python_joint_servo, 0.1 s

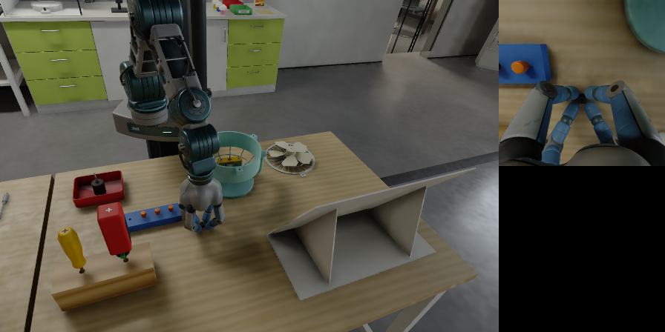R joints -21 -17 30 114 0 36 -33, 503 277 18, 0 0 -100, 34 94 0, 20, tips 0 -19 157, 19 0 157, 0 19 157, -19 0 157. Torso joints 567. Base. Camera 1036 395 654, -78 -1 -62, -7 99 8
arm.servo_j([-0.358, -0.292, 0.523, 1.982, -0.001, 0.632, -0.571])
arm.gripper.move(0.020)
arm.move_thumb(0.000, -0.019, 0.157)
arm.move_index(0.019, 0.000, 0.157)
arm.move_middle(0.000, 0.019, 0.157)
arm.move_ring(-0.019, 0.000, 0.157)
torso.move(0.567)
base.move(0.000, 0.000, 0.000)

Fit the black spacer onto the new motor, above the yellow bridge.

arm.servo_j([-0.358, -0.292, 0.528, 1.983, -0.001, 0.626, -0.571])
arm.gripper.move(0.017)
arm.move_thumb(0.000, -0.017, 0.157)
arm.move_index(0.017, 0.000, 0.157)
arm.move_middle(0.000, 0.017, 0.157)
arm.move_ring(-0.017, 0.000, 0.157)
